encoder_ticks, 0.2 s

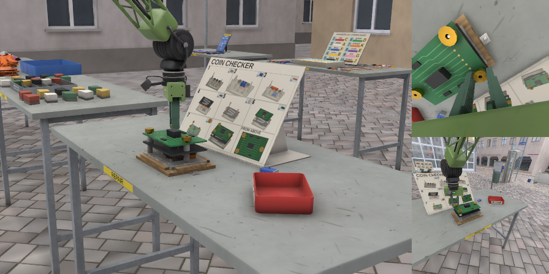R joints -10 42 92 0 46 30, 909 155 931, 0 0 -100, 33 94 0, 24. Torso joints 603. Base. Camera 264 -1069 1245, 51 83 -24, 85 -52 0
1930,2532,3091,2046,2569,2390,24,603,0,0,2048

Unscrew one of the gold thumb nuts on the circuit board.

1930,2531,3091,2046,2568,2157,13,603,0,0,2048
